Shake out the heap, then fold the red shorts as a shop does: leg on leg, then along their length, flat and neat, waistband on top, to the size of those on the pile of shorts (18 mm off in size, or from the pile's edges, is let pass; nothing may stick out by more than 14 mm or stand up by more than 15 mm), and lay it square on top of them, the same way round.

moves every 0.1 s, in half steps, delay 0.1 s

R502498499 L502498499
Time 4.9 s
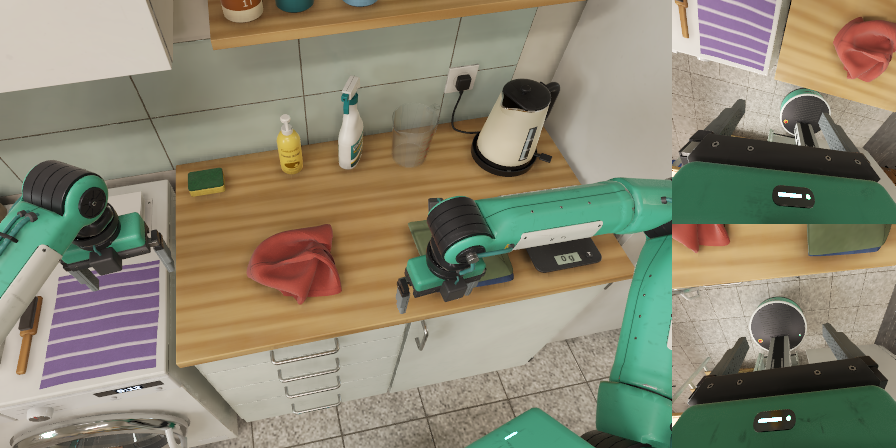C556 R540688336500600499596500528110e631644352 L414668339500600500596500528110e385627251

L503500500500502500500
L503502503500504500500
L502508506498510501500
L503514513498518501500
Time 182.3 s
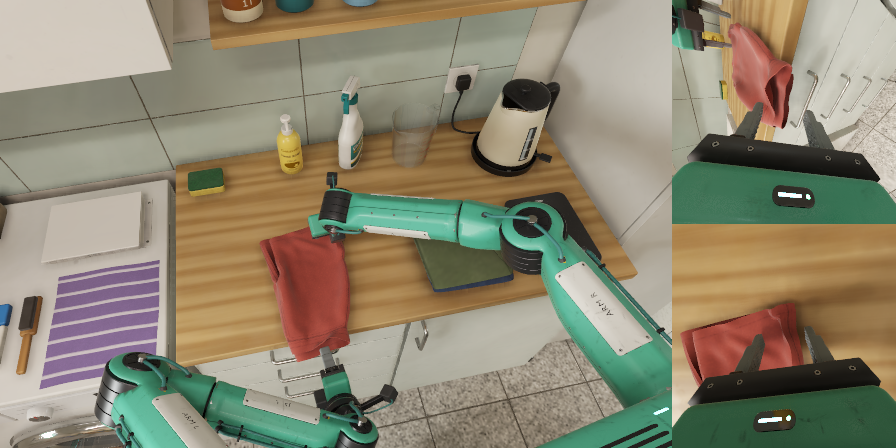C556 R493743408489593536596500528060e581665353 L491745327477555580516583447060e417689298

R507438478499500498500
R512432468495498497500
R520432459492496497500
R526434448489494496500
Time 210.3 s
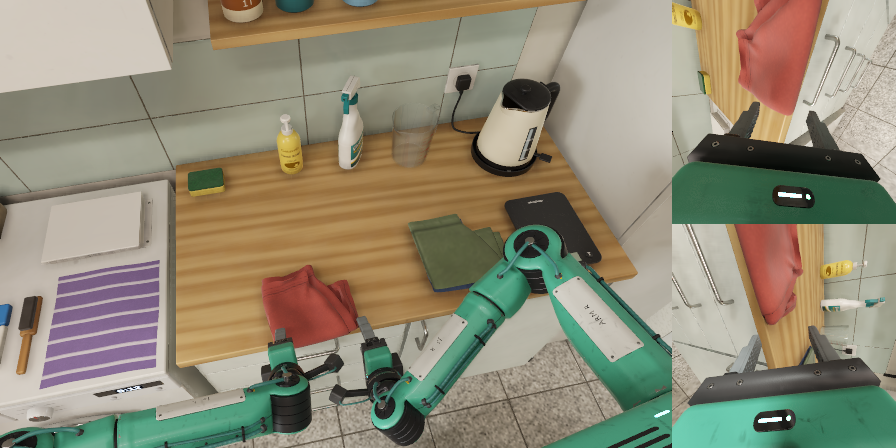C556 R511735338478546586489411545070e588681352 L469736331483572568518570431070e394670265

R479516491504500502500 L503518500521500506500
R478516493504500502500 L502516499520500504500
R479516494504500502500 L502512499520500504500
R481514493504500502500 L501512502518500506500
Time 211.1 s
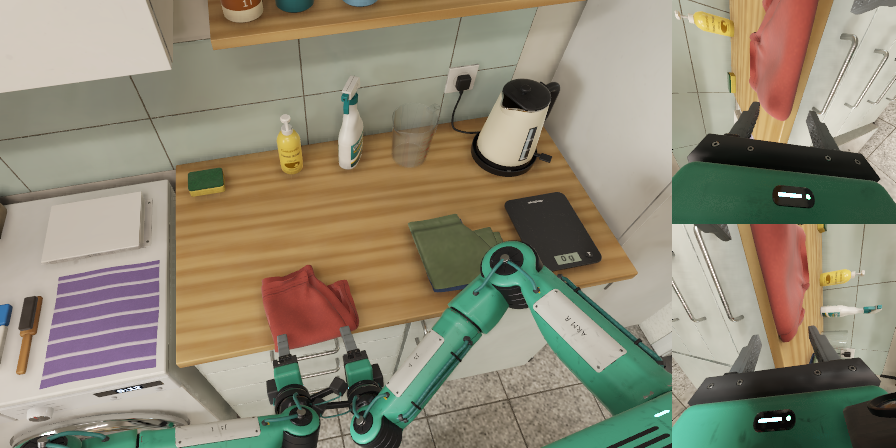C556 R502742336477541588490409540070e579686347 L469742332479551584512586451070e397681266

hold
L503498497501500502500
hold
hold
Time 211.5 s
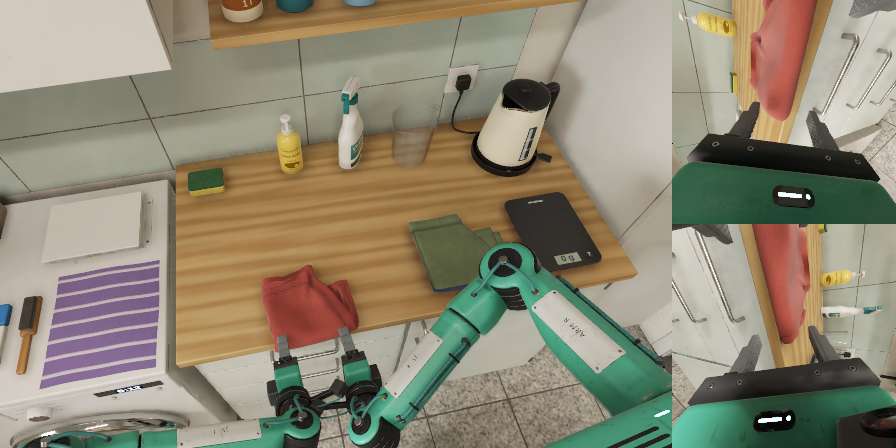C556 R502742336477541588490409540070e578687347 L469743332479549584512587452070e397682266

L501498502503500500510
L501500507
L499502511507500502500e504500510
L499504517510500502500
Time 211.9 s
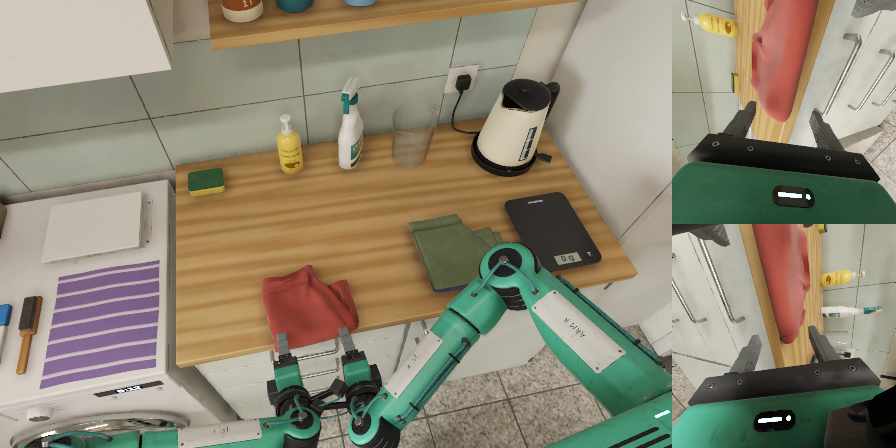C556 R502742336477541588490409540070e578687347 L469743333479548585512588453080e397682266

L497504521511502504500
L497504521511502504500
L496504520511502504500
L497504518511500504500
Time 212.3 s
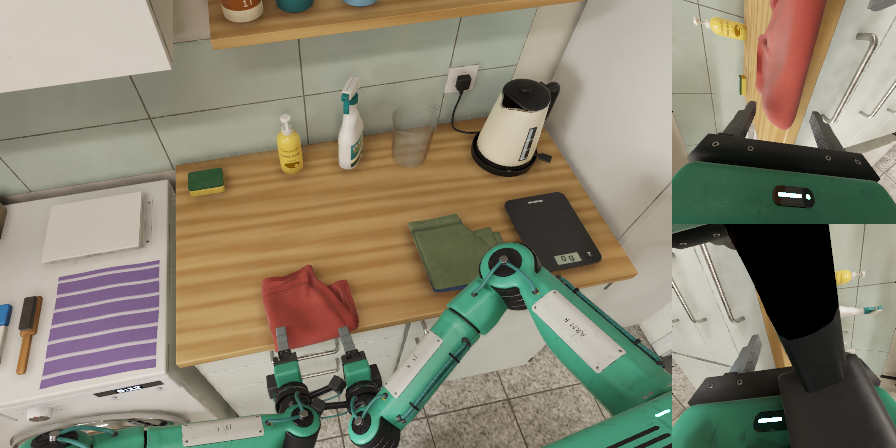C556 R502742336477541588490409540070e578687347 L468744337479541588509591460080e398683268

L499502514510500502500
L499500508
hold
L503498500
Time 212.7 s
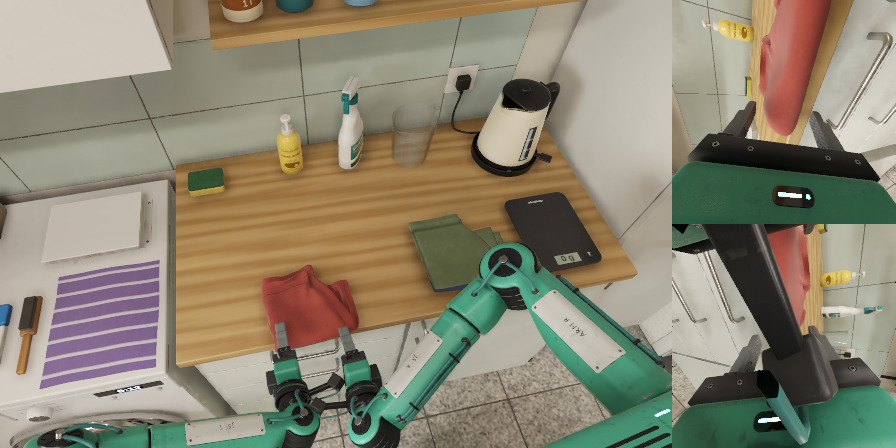C556 R502742336477541588490409540070e578687347 L467745340478536591508593465080e399685269

hold
hold
L502498499501500502460
L502498499501500502460
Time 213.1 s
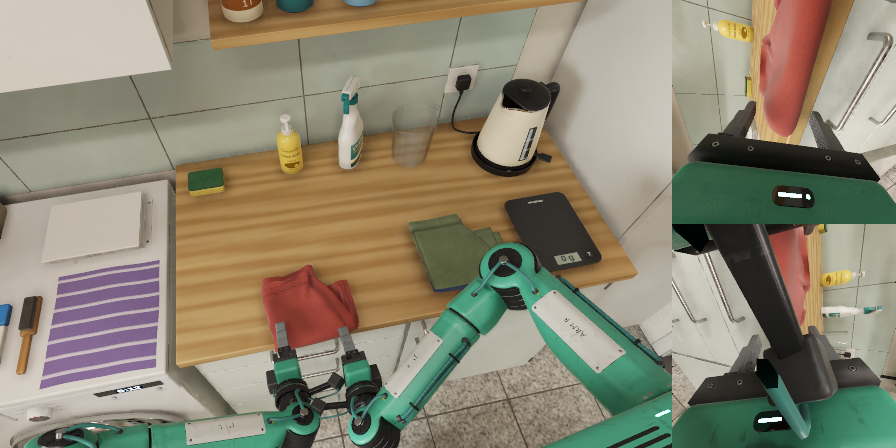C556 R502742336477541588490409540070e578687347 L467745341478536591508593465080e399685269

L503498497500500500460
L503498497500500500460
L502496499500500500490
L502498499500500500491
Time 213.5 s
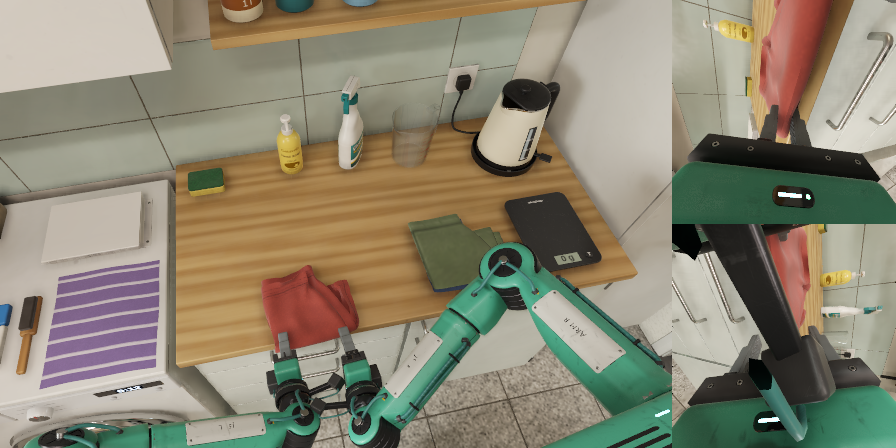C556 R502742336477541588490409540070e578687347 L467745340478535591508594466016e399685269

L502498499500500500490
L503498497500500500492
L502498499500500500493
L502498499500500500495
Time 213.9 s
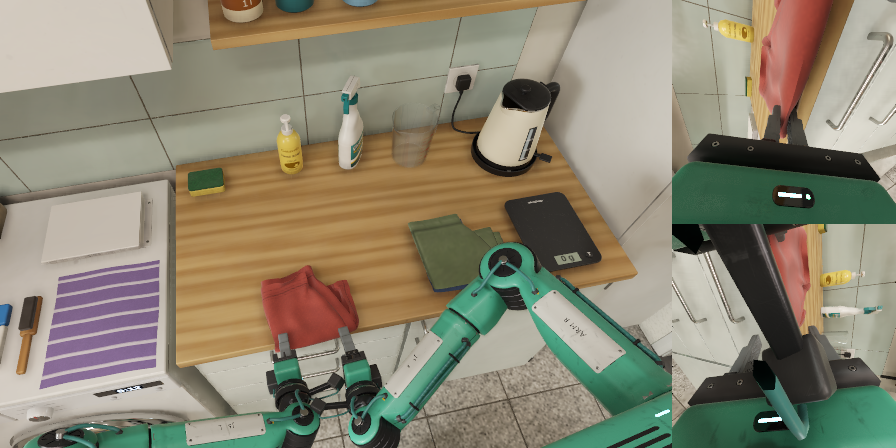C556 R502742336477541588490409540070e578687347 L467745340478535591508594466010e399685269

L502498499500500500495
L503496497500500500495
hold
hold
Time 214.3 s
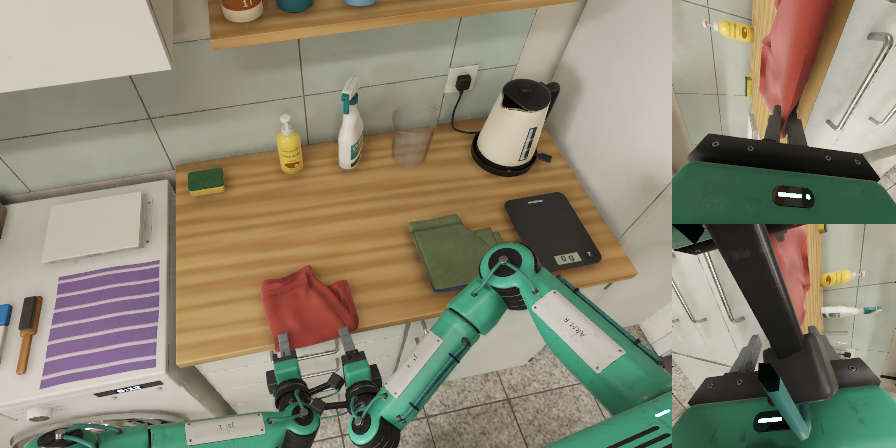C556 R502742336477541588490409540070e578687347 L467745340478536591508593465009e399685269

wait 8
R500498500501500502500 L500498497
R497500500503498500500 L500498494
R494502502503498500500 L501498492
R491504505504498502500 L498498489
R488504508504498502500 L497500487
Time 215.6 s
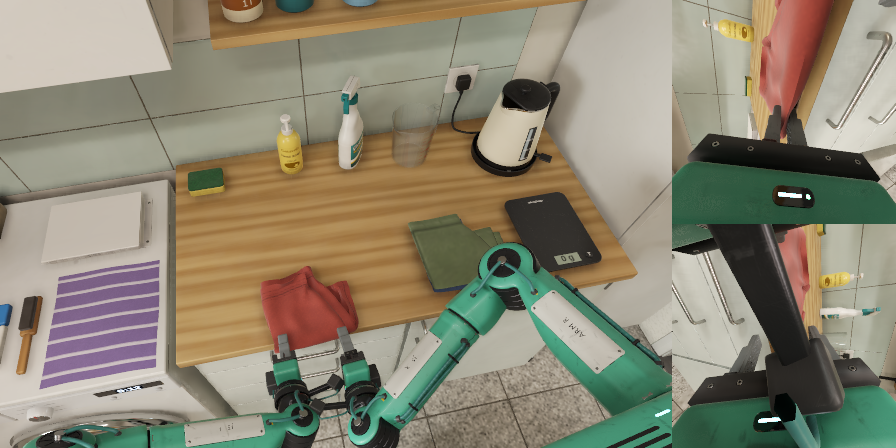C556 R501742337477540589490408539070e577687346 L467745340478536591508593465009e399685268

R488504508504498502500 L497500484
R487504509504498502500 L497500484
R487506509504498502500 L497498484
R487506506504498502500 L495498486
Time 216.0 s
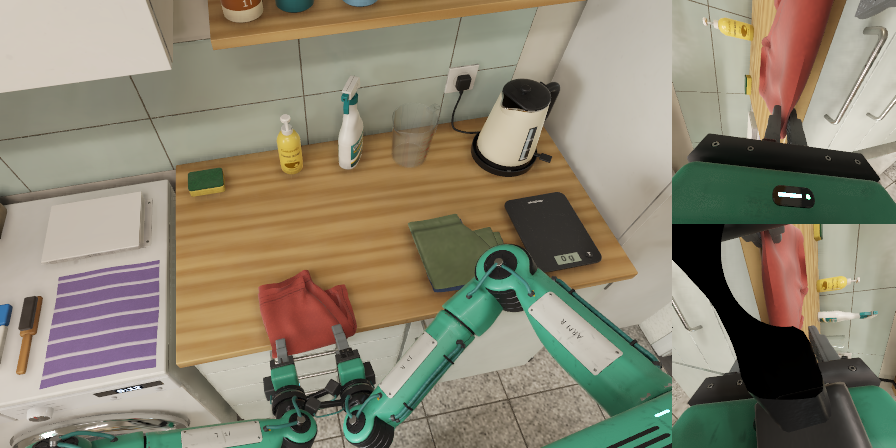C556 R498744339475537590491407536070e576687346 L466745337478536591508593465009e398684266

R490504506504498502500e489498496 L497498487
R493502504e490494498 L499498490e497494500
R496500501 L502498493
L502498496
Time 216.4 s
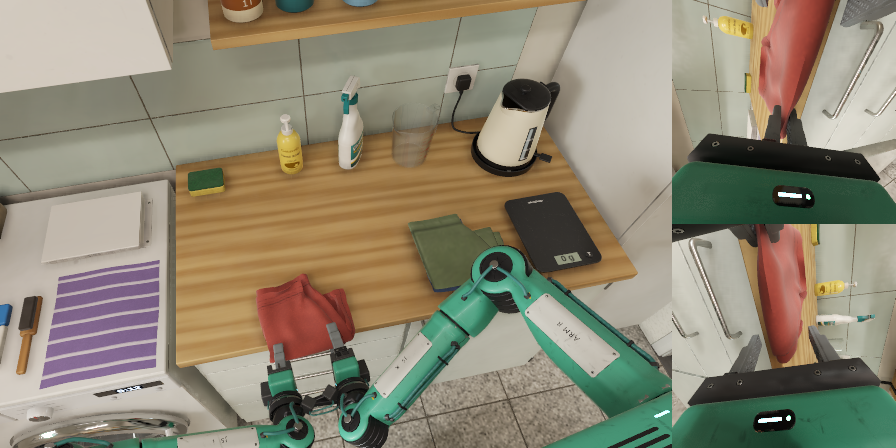C556 R495745341474534590491406533070e574687345 L464745335479536591508593465009e397684264

hold
R502498499
L502498499
R503498500
R501498504
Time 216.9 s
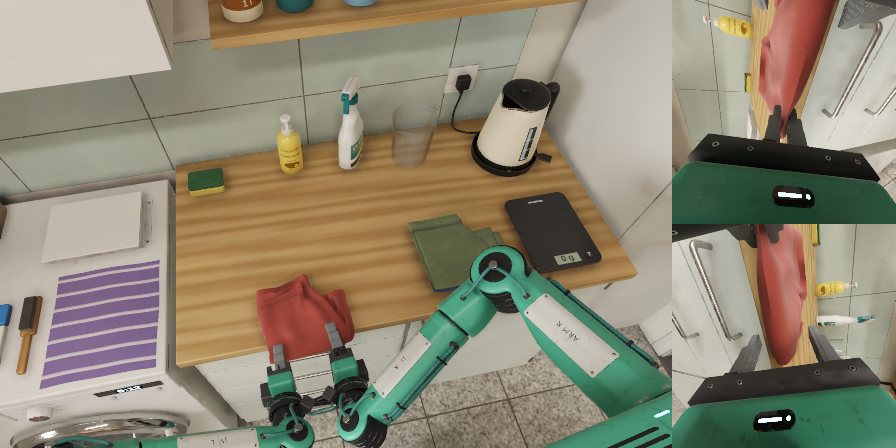C556 R495745341473535590491406533070e574687345 L464745334478536591508593465009e397683264

R499498508
R498498510
R498498510
R498498510
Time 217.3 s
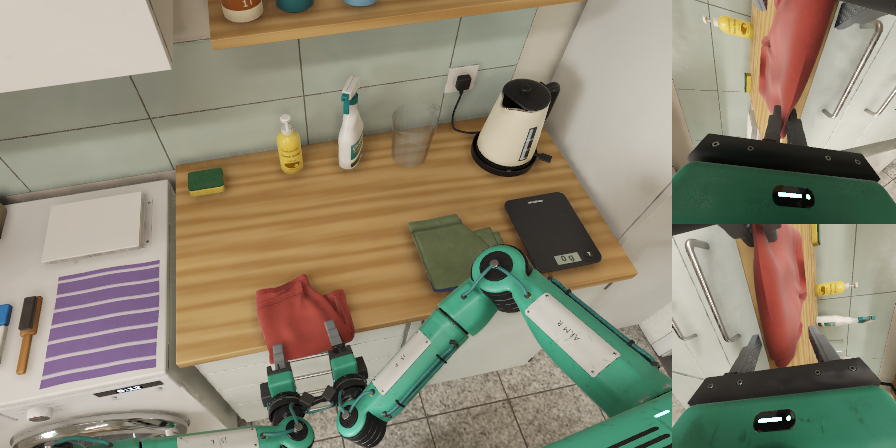C556 R494745342474535590491406533070e574686345 L464745334478536591508593465009e397683264

R498500510
hold
hold
hold
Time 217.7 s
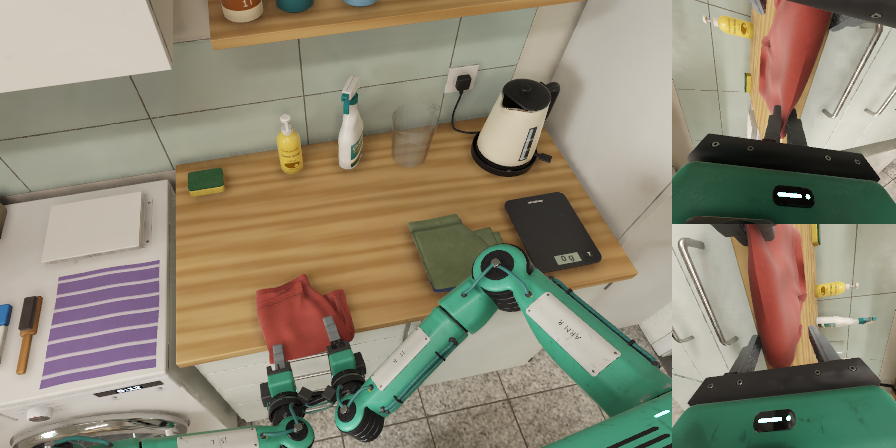C556 R494746344474535590491406533070e574686346 L464745334478536591508593465009e397683264

R502496499502500499460
R502496499502500499460
R502498499501500502460
R502498499500500503460
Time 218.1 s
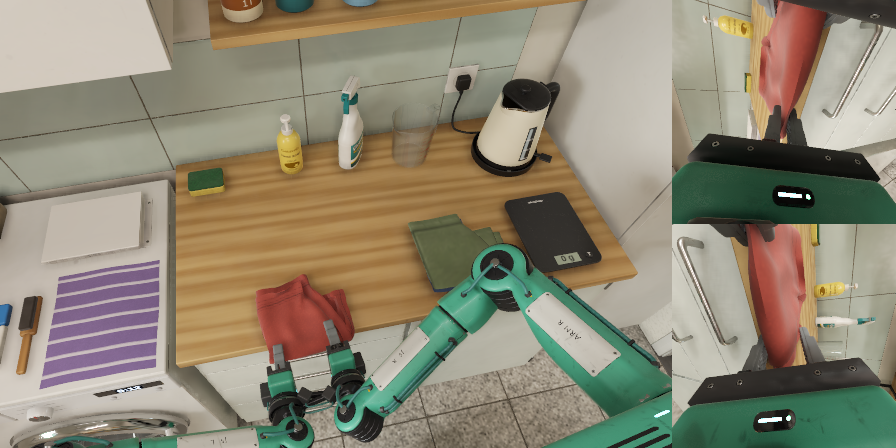C556 R494745344474534590490406533035e574686346 L464745334478536591508593465009e397683264

R502498499500500500490
R503498497500500500495
R503498497500500500494
R502498499500500500494
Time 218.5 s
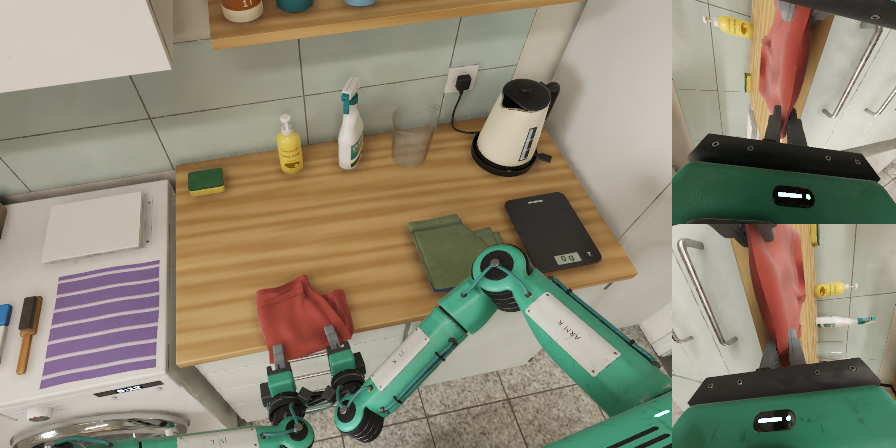C556 R493745344474534590491406533012e574686345 L464745334478536591508593465009e397683264

R502498499500500500495
R502498499500500500495
R503498497500500500495
hold
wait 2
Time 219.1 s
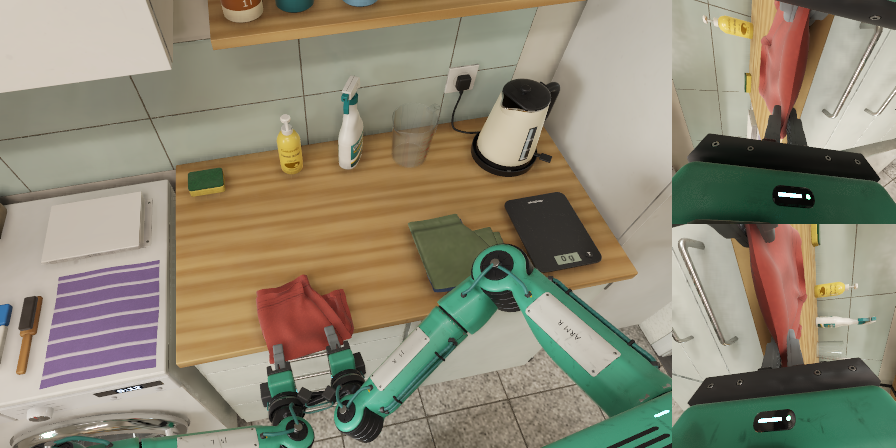C556 R493745344474534590491406533009e574686345 L464745334479536591508593465009e397683264

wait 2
R503496500 L502496499
R503494500497500500500 L502494499497500500500
R503490500490500498500 L502490499492500499500
R502486499486500496500 L502486499487500498500
R501478502483500496500 L501478502483500496500
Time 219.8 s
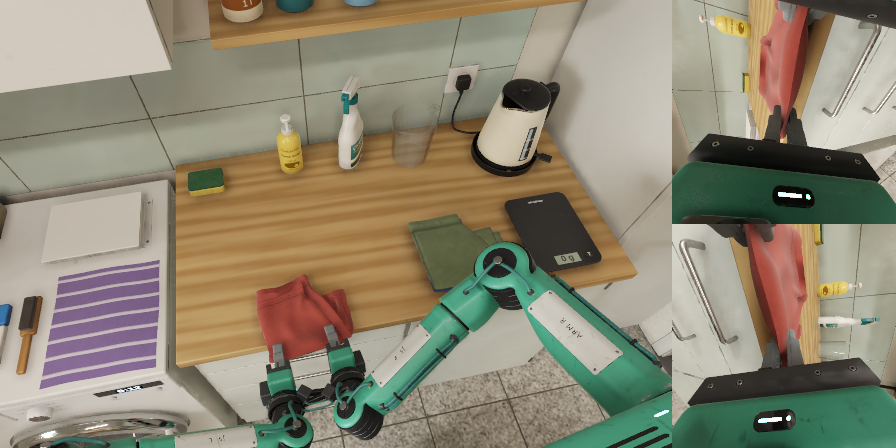C556 R493744345474539589490408537009e575686346 L464744334479539589509592462009e396682264

R503472503482500494500 L503472503479500494500
R502468506479498494500e520470517 L501468507476500494500
R501464507476498494500 L502464509476500494500
R501460510476500494500 L502460509478500496500
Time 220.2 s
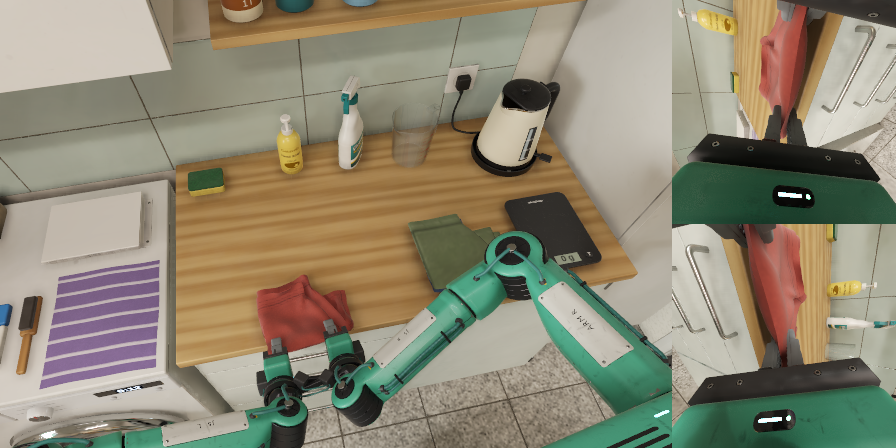C556 R493739346475552582486414550009e579681349 L464739336481553582512585448009e394676262

R501458510478500493500 L501458510478500496500
R502454514483500496500 L502454514483502496500
R504446520489500496500 L503446519487502498500
R507438526493500498500 L505440524490500498500e499466514
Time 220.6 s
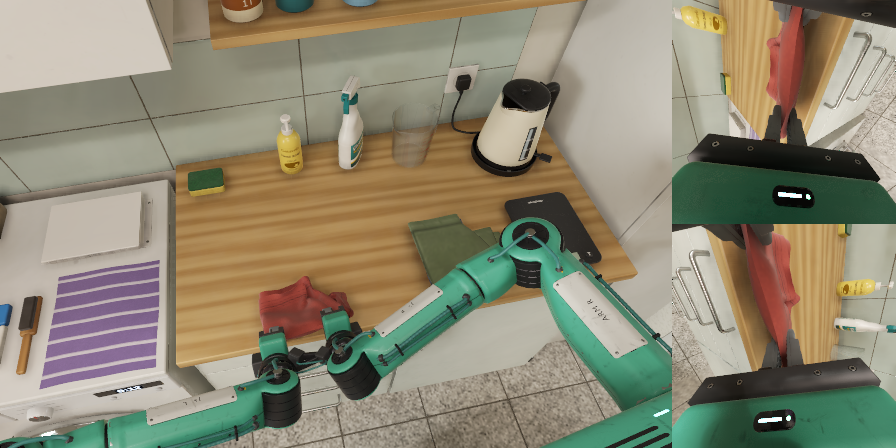C556 R493730349478564574482423562008e584675352 L464730339483565574514576437009e393669262

R508434530493502498500 L508436530492500499500e503464524
R512434535492502499500 L512434535492500499500e505466530
R515438535493500498500 L515436535493500498500e506466532
R519444534494500500500 L519444534494500500500
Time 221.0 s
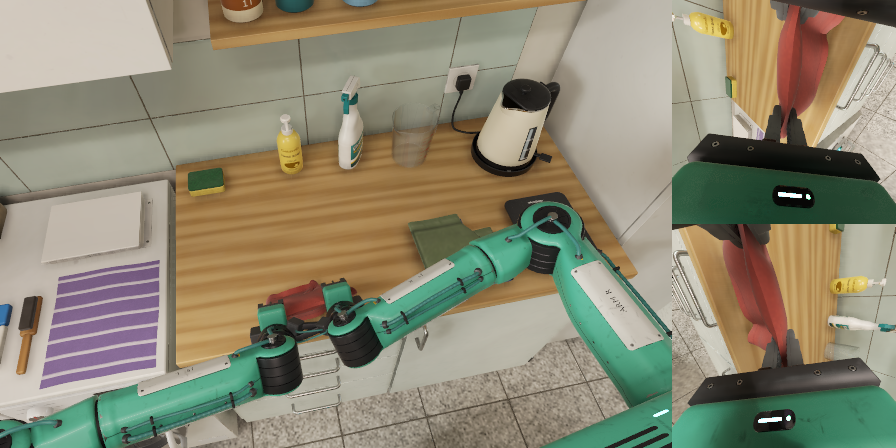C556 R494719355480568570482427566008e589668355 L465719345484569571515572433009e393661266

R523450533e529462509 L520450533497502500500
R530454532500502500500e535464510 L529454533
R539454532e542470509 L539456535
R550458536e555482508 L548458537501502502500
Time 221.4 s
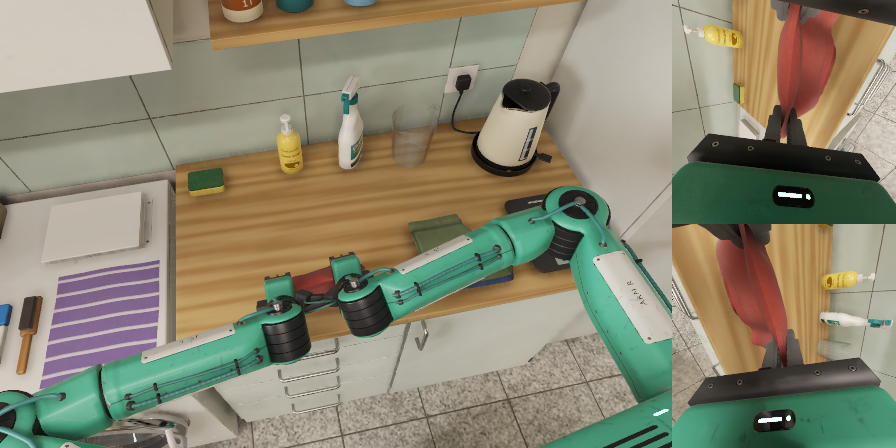C556 R500707363480570569482428567008e596660357 L470707353485571569515570431009e396656274

R555460539501502502500e559478507 L555460539
R560466538503502500500e563480506 L557466538503502500500
R561472537503502500500e564486503 L558472537503502500500
R558480537503502500500e565494502 L558480537504502502500
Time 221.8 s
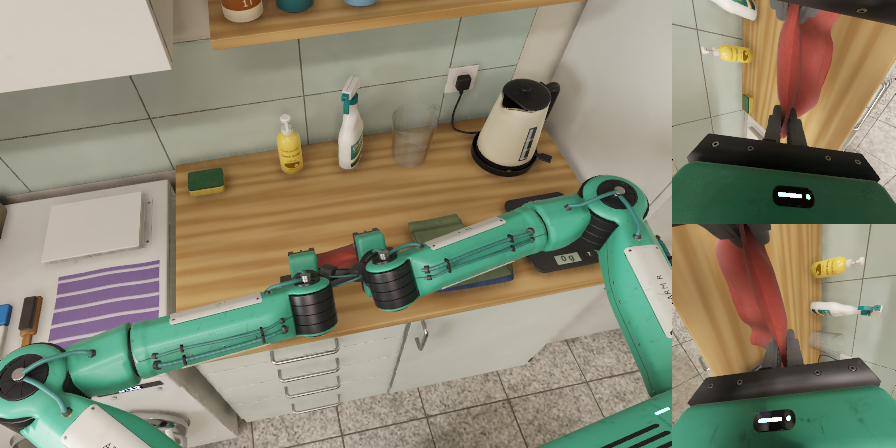C556 R511700371481569570482428567008e608655358 L482700362486570570514571431009e403652288

R558486537503502500500e562496499 L558486537
R558492537504502502500e560496496 L556492536503502500500
R558494537 L557494535503502500500
R559496534503502500500 L557496535503502500500
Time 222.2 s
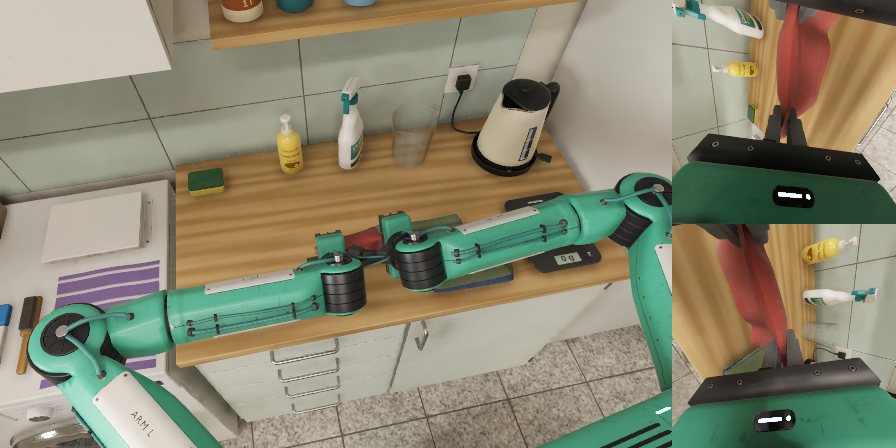C556 R523698379482567572484426565008e621654358 L493697370486569571513573433009e412651302

R561494534503504500500 L560494535503502500500
R561496534 L560496535503502500500
R561496534504502502500 L560496535504502502500
R561496534e562498483 L560496535
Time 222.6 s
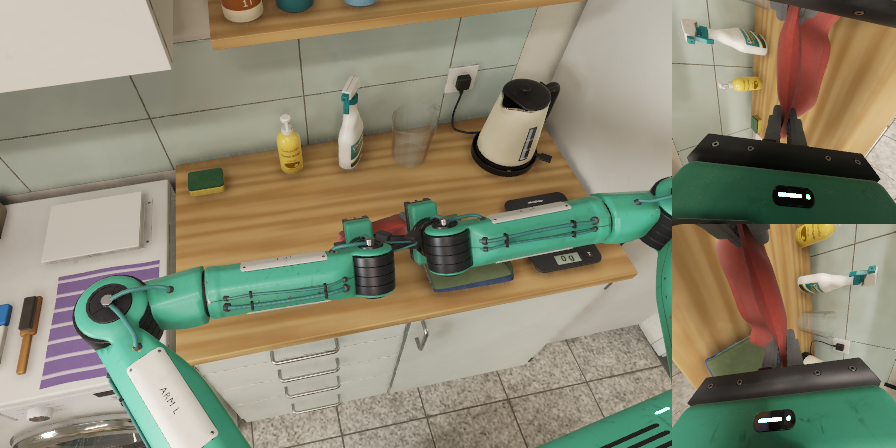C556 R534697386483567573485425565008e635654356 L504697377487567573512574434009e423652313

R563496536503502500500e564496482 L561496534503502500500e559498544
R563496536503502500500e562498480 L561496534503502500500e560498541
R563496533503502500500e558502479 L560496533503502500500e556500536
R562496531504502502500e554502477 L562498531503502500500e553504533
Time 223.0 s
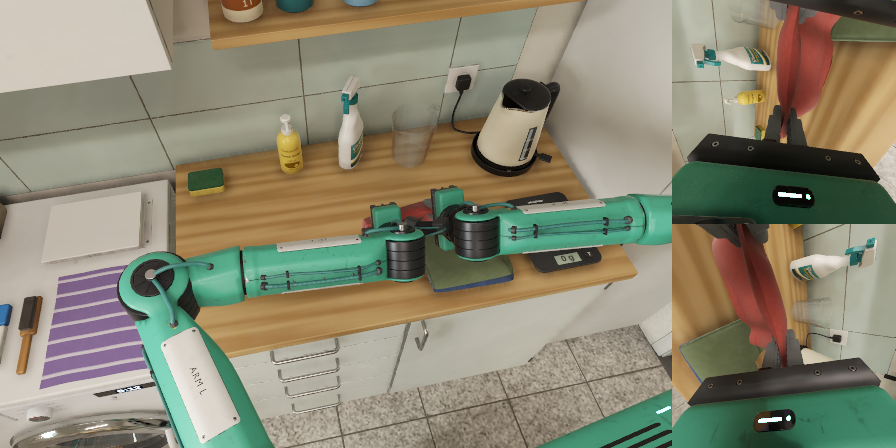C556 R546697393483565574486424563008e648653352 L517696385487566574511575435009e435651322

R562496531504502502500 L562498531503504500500e560504533
R563496530503502500500 L560496530504502502500
R562498528503502500500 L560496530506502500500
R562500528503502500500 L560500530
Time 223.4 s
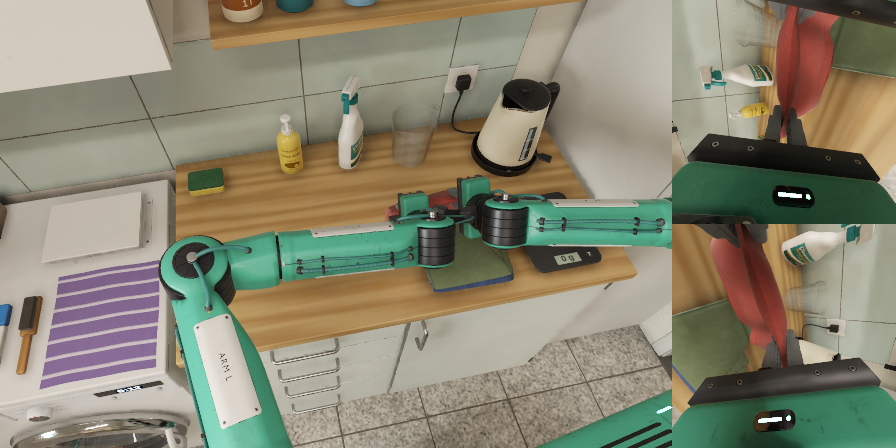C556 R561697401484563576487422562008e660653346 L532696393487564576509577437009e447652329

R562500528503502500500 L559500528503502500500
R561500527503502500500 L558500527503502500500
R558502524504502502500 L556500525503502500500e558504518
R550502520 L550502520503502500500e550504515
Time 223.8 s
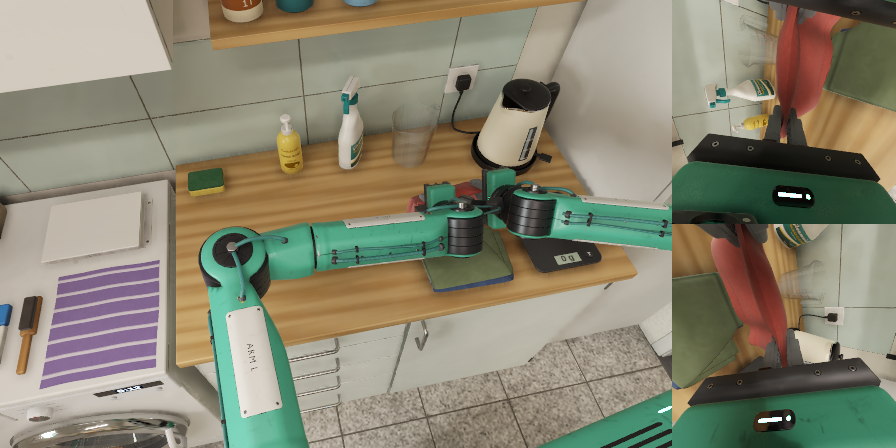C556 R574698407484562577488421560008e670655340 L545697399488562577509578438009e460653333

R540500516503502500500 L539500514503502500500e540502510
R526500509 L523500509
R515500505 L512500505
hold
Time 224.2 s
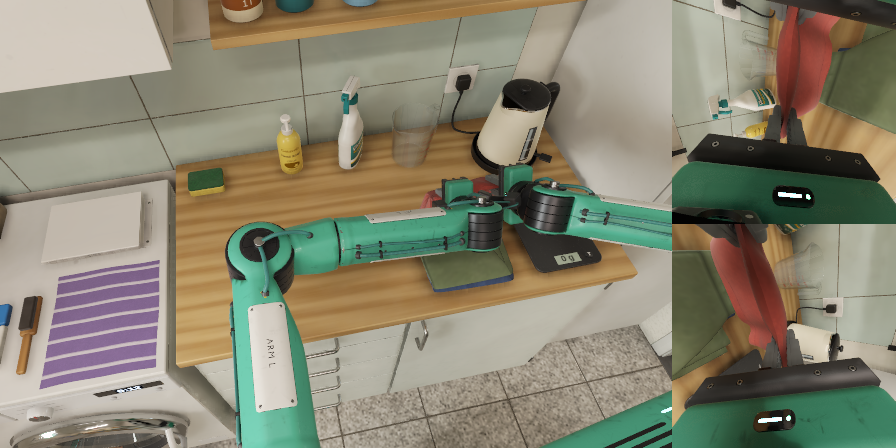C556 R582698410485560578489420559008e676655335 L553698403489561578508579439009e469654336

L499498498
hold
hold
hold
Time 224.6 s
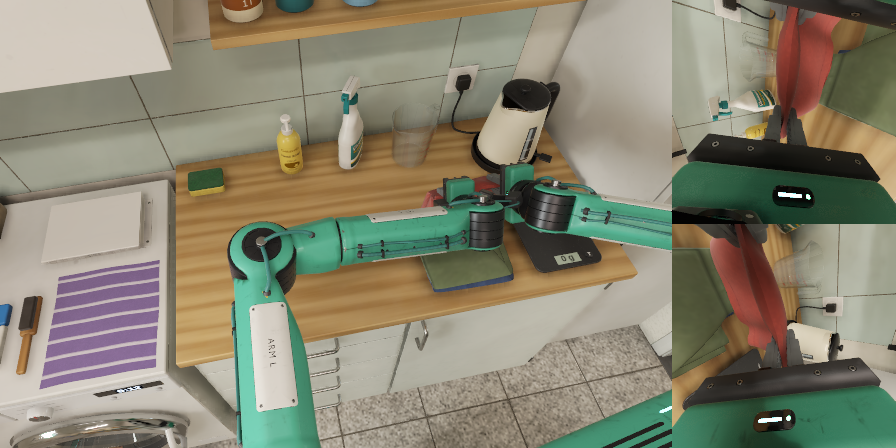C556 R583698411485560578489420559008e677655335 L553698403489561578508579439009e470654336

hold
L496498495
R497496497 L493498495
hold
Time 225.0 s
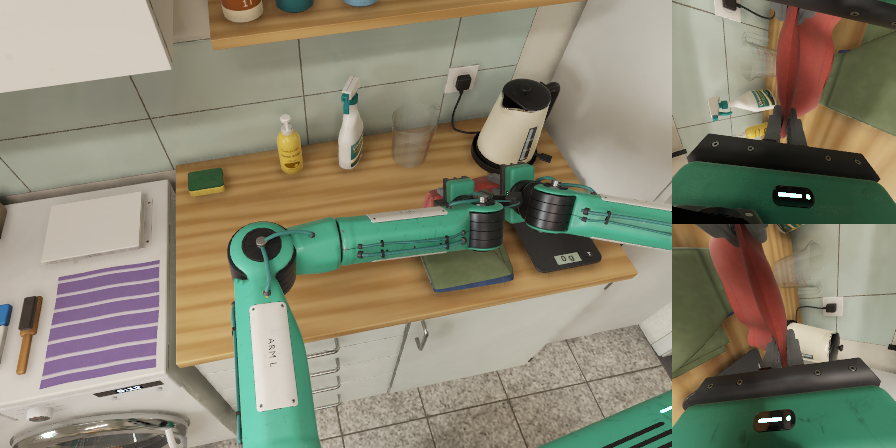C556 R583698411485560578489420559008e677655335 L553698403489561578508579439009e470654336

hold
hold
hold
hold
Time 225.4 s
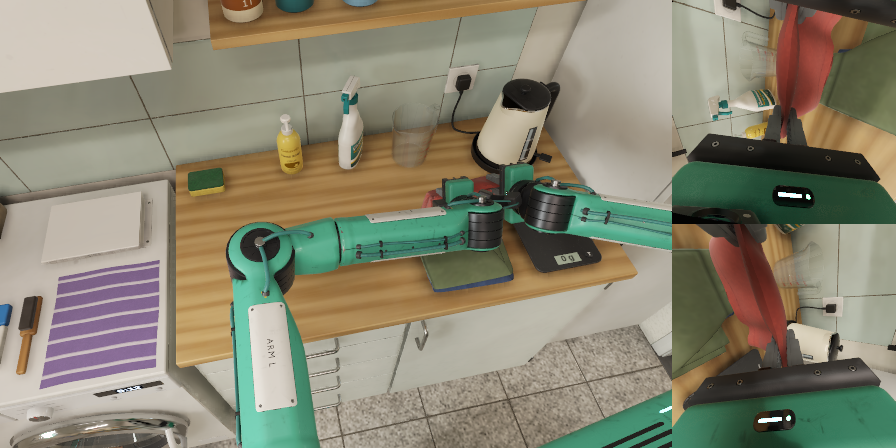C556 R582698411485560578489420559008e677655335 L553698403489561578508579439009e469654336

hold
R498498501 L496498501
R498498507 L494498505
R495500515503500500500 L492500515503500500500
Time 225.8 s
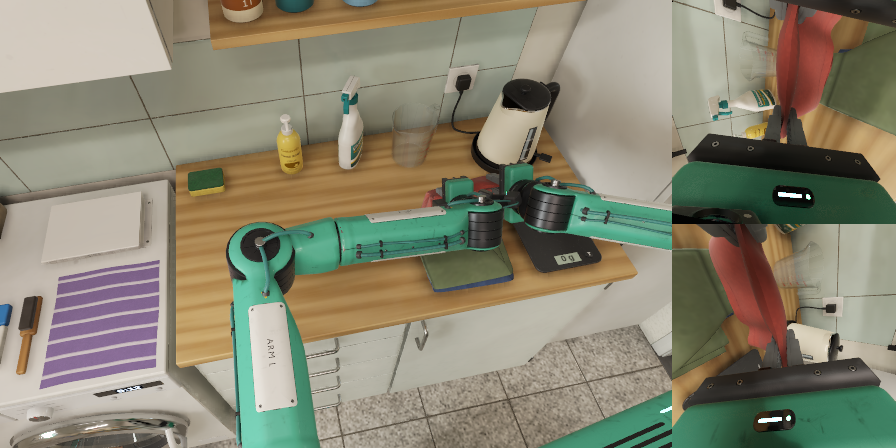C556 R582698411485560578489420559008e677655335 L552698403489561578508579439009e469654336

R494500524 L491500523
R494502529 L491504529
R494504532503502500500e482496516 L491506532
R494508532e481500514 L492508531503502500500e503508500
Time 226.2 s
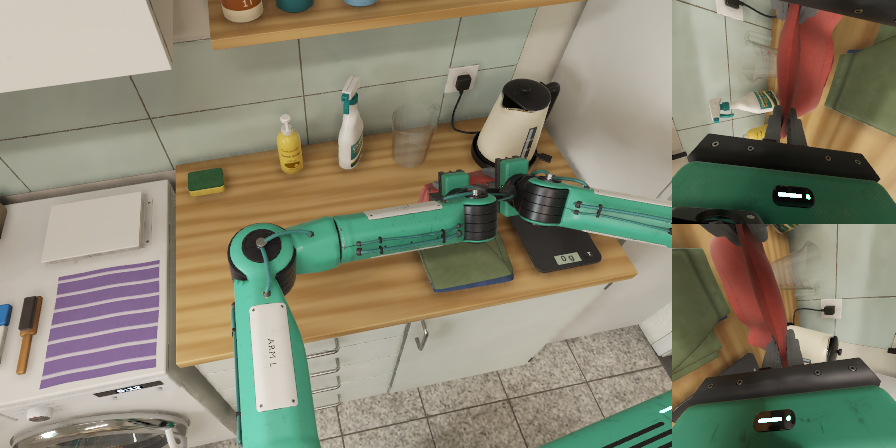C556 R581699416484560579489420559008e675656337 L551699409489561579508580440009e470655336

R494508529 L492508528e503506500
R496510522503500500500e488508508 L493508522503500500500e507506502
R498512515e488514508 L495512515503500500500
R499512508504502502500e490514506 L497514508
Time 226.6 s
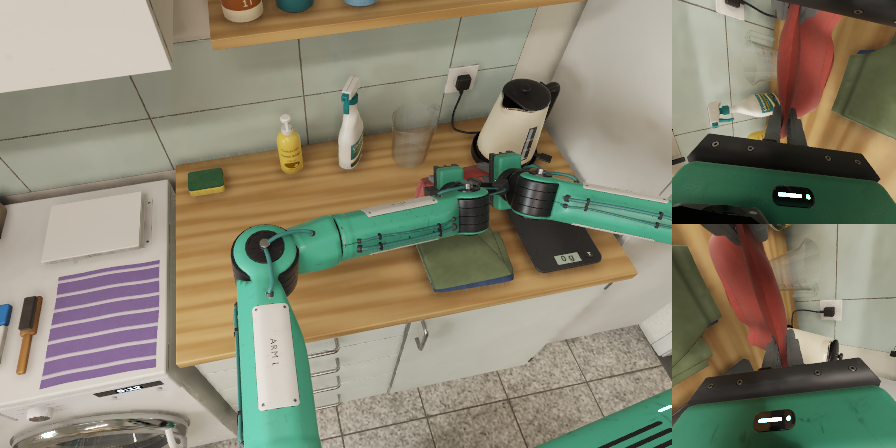C556 R580702422485558580490419557008e672656339 L550701415489560580508580441009e471656336

R498516501 L497518503503502500500
R500516497503500500500 L497516497504500502500
R501520492504500499500 L499522490504500502500
R502524485 L501524483503500500500
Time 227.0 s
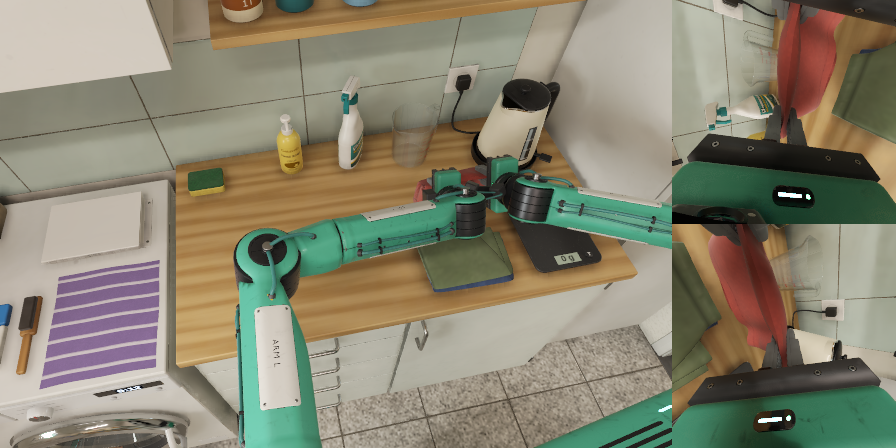C556 R580706423485557581490418556008e671659339 L550705416489558581507582443009e471659336

R503528482503500500500 L501526480503500500500
R503528482504500502500 L501526480503500500500
R504526480 L501528480503500500500
R503524479503500500500 L501524480503500500500e506512500
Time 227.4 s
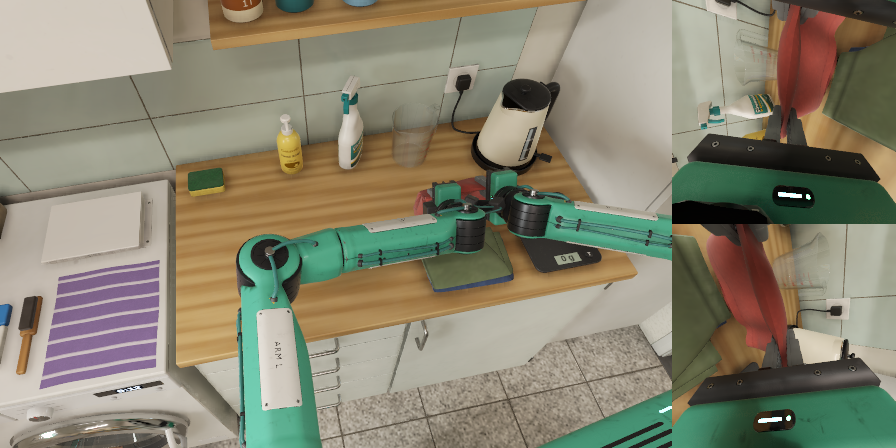C556 R581712420484555582491416554008e672663338 L551711412489556582507583444009e471662336

R503522479503500500500 L502522477503500500500
R504520478504500499500 L503518476504500502500
R506520476 L502520475504500502500
R505520475503502500500 L502520475503500500500
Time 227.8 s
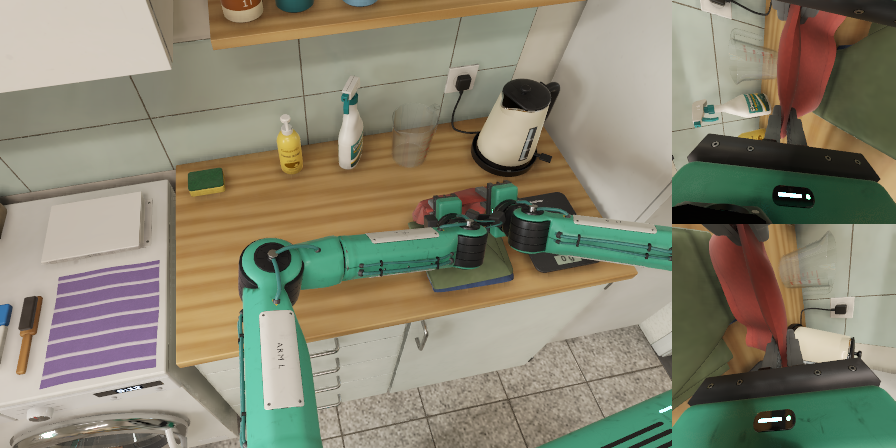C556 R582717416484553583490415553008e674666337 L552716408489554583506584446009e471665336

R503518476504502502500 L502518475503500500500
R505518475 L502518475503500500500
R505518475503500500500e508508493 L502518475503500500500
R505518475503500500500 L502518475503500500500
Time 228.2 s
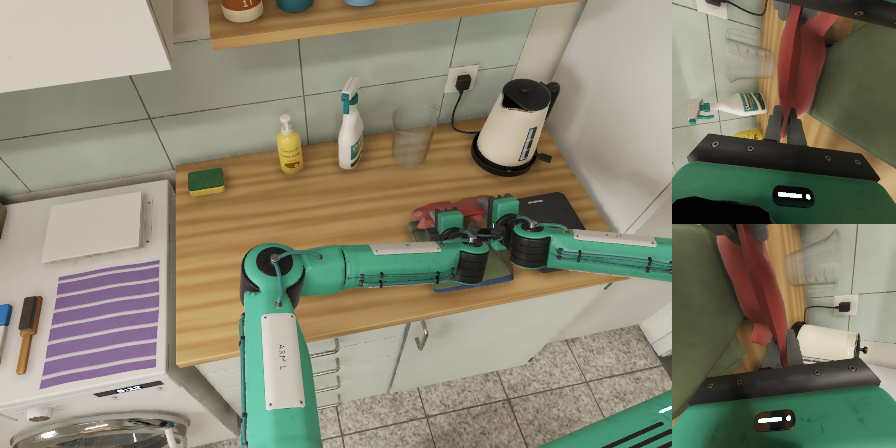C556 R583721411484552584491414551008e675669335 L553721403489553584506585448009e471668335

R506516476503500500500 L502516475503500500500
R506518476503500500500 L502516475503500500500
R505518475 L502516475
R505516475503500500500 L502516475e508506501
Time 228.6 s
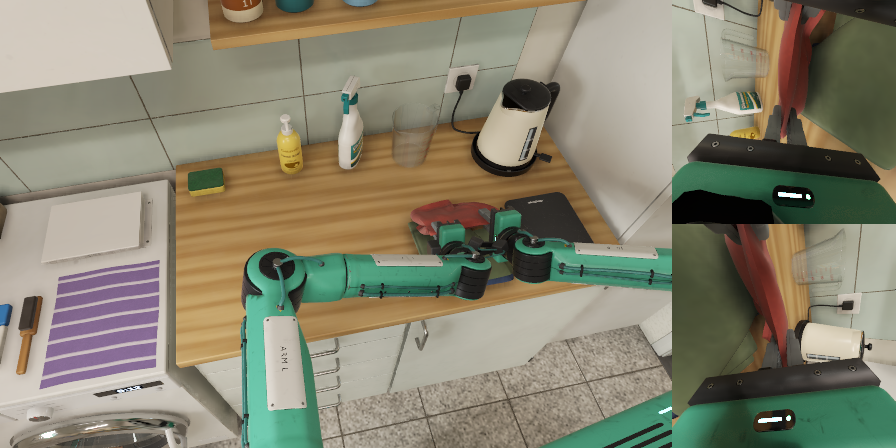C556 R584725407484550585492414550008e677672333 L554724399490551585506586449009e472671335

R505514475 L502514475503500500500
R504512478 L502510477
R503510482 L500510482
R502506487503502500500 L499506487501498502500
